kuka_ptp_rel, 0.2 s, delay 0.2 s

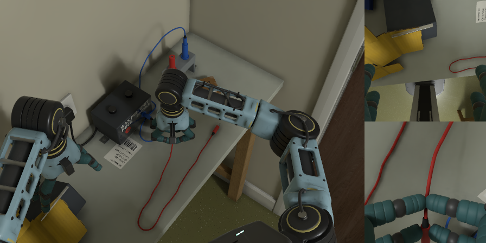R joints 63 54 -57 89 74 -100 -17, 517 -322 54, 0 0 -100, 69 72 0, 0, tips 19 -6 109, 19 7 109, -19 11 109, -19 -11 109. L joints 121 6 -101 64 -60 97 -33, 498 -1 269, 0 0 -100, 0 -100 0, 112, tips 19 66 131, 19 -66 131, -19 -66 131, -19 66 131. Torso joints 654. Base. Camera 26 138 1093, 41 -41 -82, -71 -70 0

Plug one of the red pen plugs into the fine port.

R: PTP_REL {A1 0.50, A2 -1.93, A3 -0.96, A4 -1.56, A5 -0.63, A6 0.47, A7 -7.49}
